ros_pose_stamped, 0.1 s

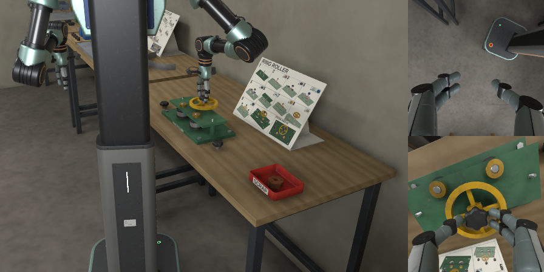R 230 -336 992, 1 0 -100, 99 10 1, 45, tips 0 -32 145, 12 31 147, -12 31 147. L 283 271 1041, 0 0 -100, -95 -33 0, 55, tips 0 37 145, 12 -35 147, -12 -36 147. Base. Camera -1536 -80 1687, 88 -13 -45, -13 -99 3
right_pose: {position: {x: 0.2301, y: -0.3358, z: 0.9921}, orientation: {x: 0.669, y: 0.743, z: 0.004, w: 0.003}}
right_gripper: {position: 0.0455}
right_thumb: {thumb_x: 0.0000, thumb_y: -0.0317, thumb_z: 0.1452}
right_index: {index_x: 0.0115, index_y: 0.0310, index_z: 0.1468}
right_middle: {middle_x: -0.0115, middle_y: 0.0309, middle_z: 0.1468}
left_pose: {position: {x: 0.2835, y: 0.2712, z: 1.0410}, orientation: {x: -0.814, y: 0.580, z: -0.001, w: 0.001}}
left_gripper: {position: 0.0554}
left_thumb: {thumb_x: 0.0000, thumb_y: 0.0367, thumb_z: 0.1453}
left_index: {index_x: 0.0115, index_y: -0.0355, index_z: 0.1467}
left_middle: {middle_x: -0.0115, middle_y: -0.0360, middle_z: 0.1466}
base: {forward: 0.0000, left: 0.0000, turn_left: 0.000}

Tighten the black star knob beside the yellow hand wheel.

right_pose: {position: {x: 0.2302, y: -0.3357, z: 0.9915}, orientation: {x: 0.493, y: 0.870, z: 0.000, w: 0.002}}
right_gripper: {position: 0.0457}
right_thumb: {thumb_x: 0.0000, thumb_y: -0.0309, thumb_z: 0.1451}
right_index: {index_x: 0.0115, index_y: 0.0302, index_z: 0.1468}
right_middle: {middle_x: -0.0115, middle_y: 0.0305, middle_z: 0.1468}
left_pose: {position: {x: 0.2833, y: 0.2712, z: 1.0411}, orientation: {x: -0.814, y: 0.580, z: -0.001, w: 0.001}}
left_gripper: {position: 0.0563}
left_thumb: {thumb_x: 0.0000, thumb_y: 0.0376, thumb_z: 0.1453}
left_index: {index_x: 0.0115, index_y: -0.0364, index_z: 0.1467}
left_middle: {middle_x: -0.0115, middle_y: -0.0363, middle_z: 0.1466}
base: {forward: 0.0000, left: 0.0001, turn_left: 0.000}
